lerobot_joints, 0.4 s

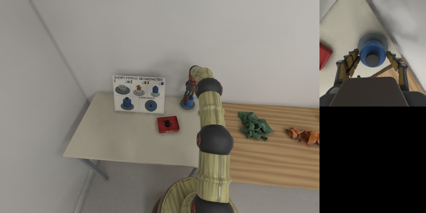R joints 21 58 15 47 0 60 -56, 777 -290 81, 0 0 -100, 57 -82 0, 91. Torso joints 305. Base. Camera 57 167 943, 62 -17 -76, -27 -96 0
{"j1.pos": 21.3, "j2.pos": 57.6, "j3.pos": 14.9, "j4.pos": 47.2, "j5.pos": 0.2, "j6.pos": 60.1, "j7.pos": -55.9, "grip.pos": 69, "t1.pos": 305.0, "forward.pos": 0.0, "left.pos": 0.0, "turn_left.pos": 0.0}

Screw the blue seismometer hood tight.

{"j1.pos": 21.2, "j2.pos": 57.4, "j3.pos": 15.1, "j4.pos": 47.4, "j5.pos": -0.3, "j6.pos": 59.7, "j7.pos": -91.7, "grip.pos": 53, "t1.pos": 305.0, "forward.pos": 0.0, "left.pos": 0.0, "turn_left.pos": 0.0}
